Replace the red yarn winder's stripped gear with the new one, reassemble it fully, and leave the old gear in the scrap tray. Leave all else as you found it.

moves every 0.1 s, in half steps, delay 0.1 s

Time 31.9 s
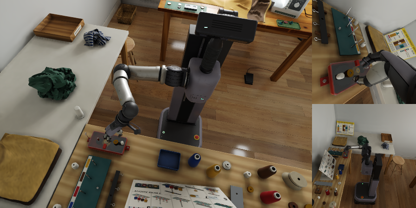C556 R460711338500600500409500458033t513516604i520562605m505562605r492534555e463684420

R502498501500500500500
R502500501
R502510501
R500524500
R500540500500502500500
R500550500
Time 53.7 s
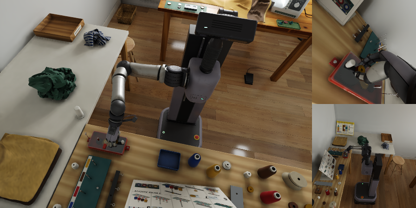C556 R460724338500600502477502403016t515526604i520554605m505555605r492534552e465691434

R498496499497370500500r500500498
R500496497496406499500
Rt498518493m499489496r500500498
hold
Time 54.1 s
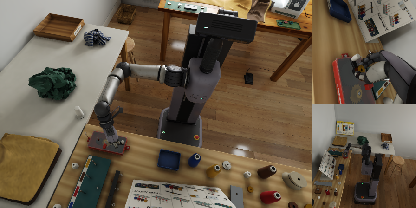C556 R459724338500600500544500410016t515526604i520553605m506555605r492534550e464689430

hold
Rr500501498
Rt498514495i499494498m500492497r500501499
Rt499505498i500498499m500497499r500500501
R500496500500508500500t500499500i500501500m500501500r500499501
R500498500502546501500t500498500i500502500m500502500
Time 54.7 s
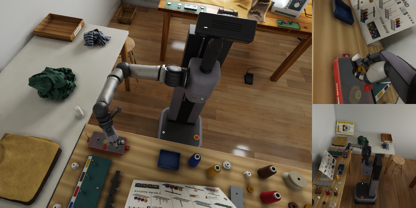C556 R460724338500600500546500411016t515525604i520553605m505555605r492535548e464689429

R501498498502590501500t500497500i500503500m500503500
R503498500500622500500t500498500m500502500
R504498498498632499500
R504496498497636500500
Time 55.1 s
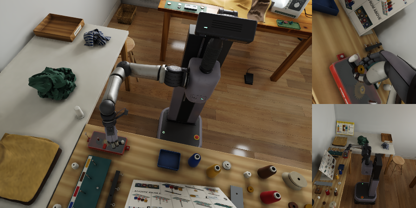C556 R459724338499600501507501400023t515522604i521557605m505558605r492534549e465691434

R502498497497638500500t499499500i500501500r500500503
R501496496499638502500t498498500r500500504
R500498497499632502500t498503501i499497501m500496500r500500506
R500496497499592502500m500495500
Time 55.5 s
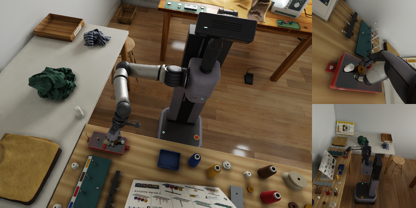C556 R460724338500600501432501426024t514521604i521558605m505559605r492534551e464689430

R501498498499542502500i500496500
R502498501500470500500t500505499i500497499m500497499
R502500501500414500500t501514495i499494497m500494497r500500498
R500498503500378500500t502519493i499492497m500491496
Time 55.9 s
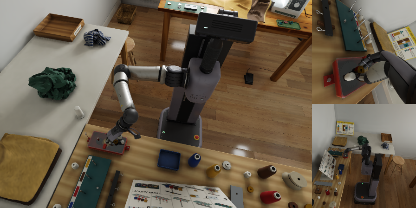C556 R460724338500600501412500453019t513523605i520554605m505555606r492534555e463686423

R500498503498366499500t501519493i499492497r500500497
R499496502498362499500t500519493i499491497m499490496
R500496500497362500500r500500498
R500496500497362500500r500500498
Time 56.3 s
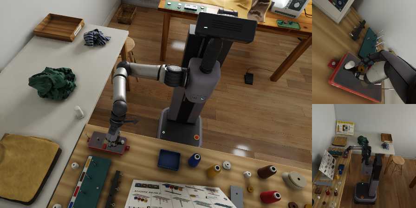C556 R460724338500600502467502406016t514526604i520554605m505555605r492534552e465691434

R498496499496370499500t500514495i498493498m500492497
R498496499496408499500t500505498i499498499m500497499r500500501
R498496499496460499500t500499500i500501500m500501500
R501496498500530500500t499498500i501502500m500503500
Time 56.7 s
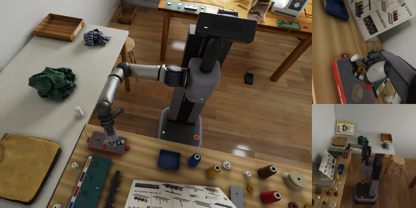C556 R459724338500600501540501408017t515525604i520554605m504555605r492534551e464689430

R503498500500586500500t499498500i501503500m500503500
R503498500500620500500i500502500e506506538
R504498498497632500500
R502496497497636500500
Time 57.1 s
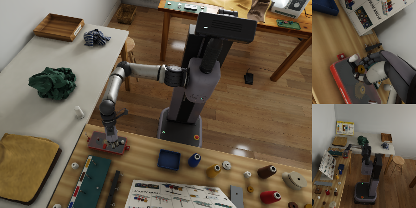C556 R459724338500600501507501400022t515523604i521557605m504558605r492534552e465691434

R502496497497638500500
R501496496497640500500t499498500m501500500r500500501
R501496496499632502500t498503500i499498500m501497500r500500503
R501496496499592502500i499497500m501496500r500500503
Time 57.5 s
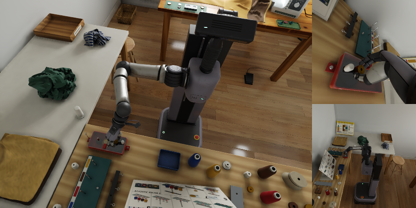C556 R460724338500600501432501426023t514522604i520558605m505558605r492534552e464689430

R501498498499540502500m500496500
R500500500500470500500i500501501m500499500
R500500503500414500500t501511497i500497499m500496498r500500499
R500498503500380500500t502519494i499493498m500492497r500500497
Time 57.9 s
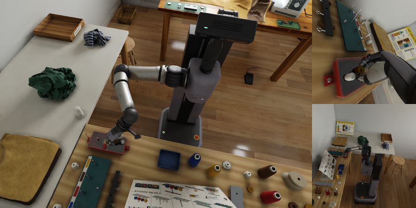C556 R460724338500600500412500453020t513523604i520555605m505556605r492534555e463686423

R500498503500366500500t502521492i499491497m499490496
R499498502498362499500t501521493i499491498m499489496
R497498500497362500500t500520493r500500498
R497498500496362499500t500519493i499491497r500500498
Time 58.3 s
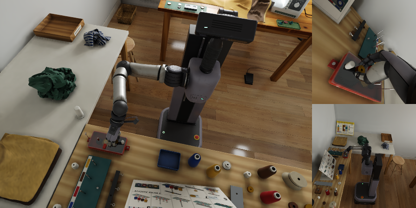C556 R460724338500600502467502406016t514526604i520555605m505555605r492534552e465690434

R498496499496370499500t500515495i499493498m500491497
R498496499496408499500t500505499i499498499m500497499r500500501
R500496497497458500500t500499500i500501500m500501500
R501498498500530500500t500498500i500502500m500502500
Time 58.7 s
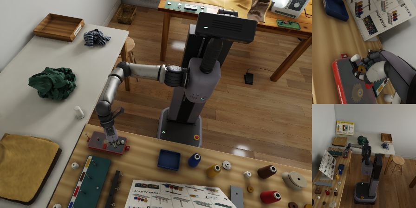C556 R459724338500600500540500408017t515525604i520555605m505555605r492534551e464689430

R501498498500586500500t499498500i500503500m500503500
R503498500500620500500i500502500
R504498498499632502500m500501500
R504498498497636500500t500499500
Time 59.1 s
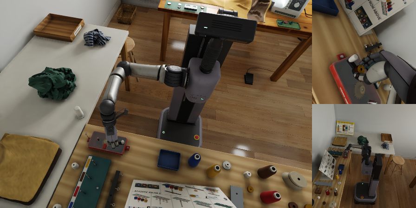C556 R459724338500600501507501400023t515523604i520558605m505558605r492534552e465691434

R501496496497638500500
R501496496497638500500t499498500r500500501
R499496494497632500500t498503500i500497500m501496500r500500503
R501496496499594502500i500496500m501495500r500500503
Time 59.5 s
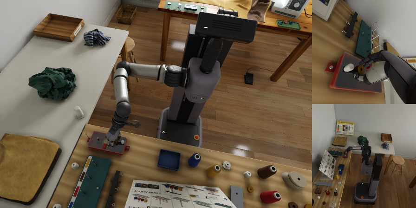C556 R460724338501600501432501426024t515522604i520558605m505558605r492534552e464689430

R501498498499542502500i500496500
R502498501500470500500t501505499i500499500m500499499
R502500501500414500500t502514496i499496499m499495498r500500498
R500498503500378500500t503521492i499493497m499491496
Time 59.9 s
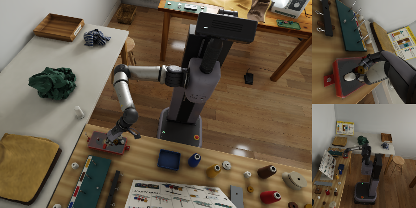C556 R460724338500600500412500453020t512523605i520555605m506556606r492534555e463686423

R500498503499366502500t502521492i499491497r500500497
R500498500497364500500t501521493i499489497m500489496
R500498500497364500500r500500498
R498498499498362499500i498490497r500500498
